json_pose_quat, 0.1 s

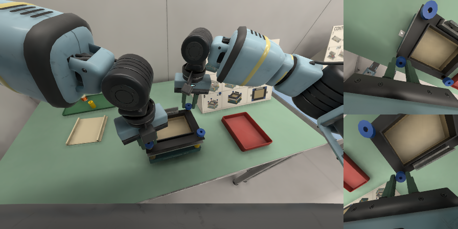R 514 -66 1014, 0 0 -100, 9 100 0, 27. L 352 69 1015, 1 1 -100, 47 -88 0, 25. Base. Head 0 49. Camera 180 0 1337, 66 0 -75, 0 -100 0
{"right": {"position": [0.514, -0.066, 1.014], "rotation": [0.002, 0.043, 0.999, 0.000], "gripper": 0.027}, "left": {"position": [0.352, 0.069, 1.015], "rotation": [0.002, -0.970, -0.242, -0.005], "gripper": 0.025}, "base": [0.000, 0.000, 0.000], "head": [-0.001, 0.849]}

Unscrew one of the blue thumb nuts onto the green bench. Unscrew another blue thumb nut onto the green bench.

{"right": {"position": [0.514, -0.067, 1.016], "rotation": [0.002, -0.204, 0.979, 0.001], "gripper": 0.014}, "left": {"position": [0.352, 0.069, 1.017], "rotation": [-0.003, -0.881, -0.474, -0.007], "gripper": 0.014}}
